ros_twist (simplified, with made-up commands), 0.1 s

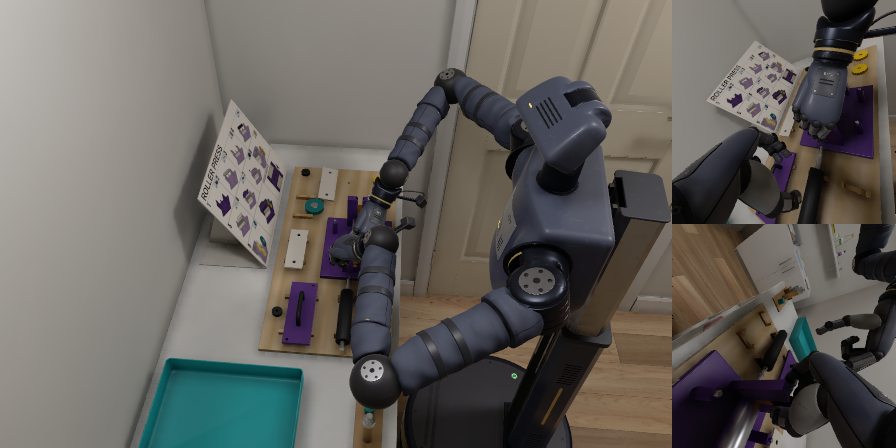R 455 -87 921, 49 9 -87, -12 99 3, 15, tips 15 26 124, 15 68 126, 6 43 71, -10 40 65, -21 39 60. L 447 25 985, 0 0 -100, -78 62 0, 47, tips 15 -16 125, 24 -78 126, 6 -77 126, -10 -40 66, -22 -39 59. Base. Camera 293 947 2147, 14 -67 -73, -98 -20 0

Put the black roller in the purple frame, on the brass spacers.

right_twist: {linear: {x: 0.000, y: 0.000, z: 0.090}, angular: {x: 0.00, y: 0.00, z: 0.00}}
right_gripper: {position: 0.015}
right_thumb: {thumb_x: 0.000, thumb_y: 0.000, thumb_z: 0.000}
right_index: {index_x: 0.000, index_y: 0.000, index_z: 0.000}
right_middle: {middle_x: 0.003, middle_y: -0.001, middle_z: 0.009}
right_ring: {ring_x: 0.000, ring_y: 0.000, ring_z: 0.000}
right_little: {little_x: 0.000, little_y: 0.000, little_z: 0.000}
left_twist: {linear: {x: 0.012, y: 0.043, z: -0.060}, angular: {x: 0.00, y: 0.00, z: 0.44}}
left_gripper: {position: 0.053}
left_thumb: {thumb_x: 0.000, thumb_y: 0.000, thumb_z: 0.000}
left_index: {index_x: 0.000, index_y: -0.010, index_z: 0.000}
left_middle: {middle_x: 0.000, middle_y: 0.000, middle_z: 0.000}
left_ring: {ring_x: 0.000, ring_y: 0.000, ring_z: 0.000}
left_little: {little_x: 0.000, little_y: 0.000, little_z: 0.000}
cmd_vel: {linear: {x: 0.000, y: 0.000}, angular: {z: 0.00}}
